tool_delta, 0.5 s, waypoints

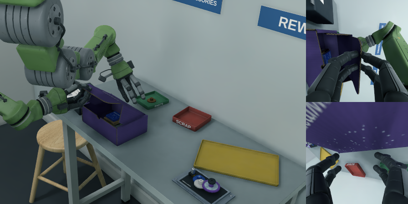R -38 673 1244, 47 85 -24, -32 41 85, 85, tips 18 -51 146, 18 51 147, -18 51 146, -18 -51 147. L -209 606 1158, 72 -3 69, -2 -100 -2, 0, tips 18 10 146, 18 -3 145, -18 -3 145, -18 11 146. Base. Camera 1581, 2 48 87, 100 -5 0

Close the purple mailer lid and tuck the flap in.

R509501505499500500501t500500500i500500500m500500500r500500500 L500500500499500500501t500482490i500522487m500518490r500477487 B500500500
